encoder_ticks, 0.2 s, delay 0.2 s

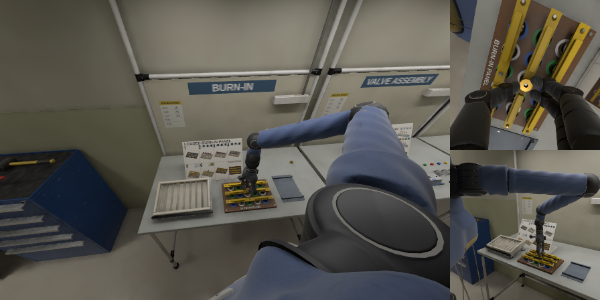R joints 77 78 -106 118 -66 -16 139, 505 -523 82, -1 0 -100, 98 -21 -1, 19, tips 0 -21 176, 15 20 178, -15 20 178. Torso joints 923. Base. Camera 124 -61 888, 62 -45 -64, -59 -81 0
2922,2934,843,3386,1302,1871,3626,19,0,-21,176,15,20,178,-15,20,178,923,0,0,2048

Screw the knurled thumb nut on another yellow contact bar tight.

2933,2935,831,3385,1306,1876,3117,19,0,-21,176,15,19,178,-15,20,178,923,0,0,2048
